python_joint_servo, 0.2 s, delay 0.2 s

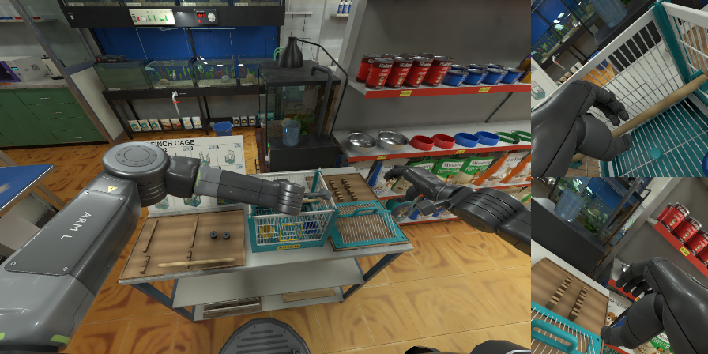R joints 117 104 -128 118 42 -23 41, 435 -459 209, 47 1 -88, 88 3 47, 60, tips 15 9 124, 21 84 126, 4 84 126, -12 84 122, -28 87 109. L joints 90 0 -108 94 42 -79 107, 467 -107 133, 14 -2 -99, -99 1 -14, 19, tips 15 -30 124, 24 -64 125, 6 -64 125, -10 -41 62, -22 -40 56. Torso joints 383. Base. Head -5 43. Camera 74 -11 630, 73 -6 -68, -9 -100 0
right.servo_j([2.047, 1.815, -2.230, 2.062, 0.735, -0.409, 0.712])
right.gripper.move(0.060)
right.move_thumb(0.015, 0.009, 0.124)
right.move_index(0.021, 0.084, 0.126)
right.move_middle(0.004, 0.084, 0.126)
right.move_ring(-0.012, 0.084, 0.122)
right.move_little(-0.028, 0.087, 0.109)
left.servo_j([1.571, 0.002, -1.890, 1.643, 0.741, -1.371, 1.859])
left.gripper.move(0.019)
left.move_thumb(0.015, -0.030, 0.124)
left.move_index(0.024, -0.064, 0.125)
left.move_middle(0.006, -0.064, 0.125)
left.move_ring(-0.010, -0.041, 0.062)
left.move_little(-0.022, -0.040, 0.056)
torso.move(0.383)
base.move(0.000, 0.000, 0.000)
head.move(-0.086, 0.751)

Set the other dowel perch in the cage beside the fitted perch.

right.move_thumb(0.015, 0.010, 0.124)
right.move_index(0.021, 0.085, 0.126)
right.move_middle(0.004, 0.085, 0.126)
right.move_ring(-0.012, 0.085, 0.122)
right.move_little(-0.027, 0.087, 0.109)
left.servo_j([1.575, 0.003, -1.887, 1.646, 0.744, -1.374, 1.857])
left.move_thumb(0.015, -0.030, 0.125)
left.move_middle(0.006, -0.063, 0.125)
left.move_ring(-0.010, -0.041, 0.066)
left.move_little(-0.021, -0.040, 0.059)
head.move(-0.085, 0.749)
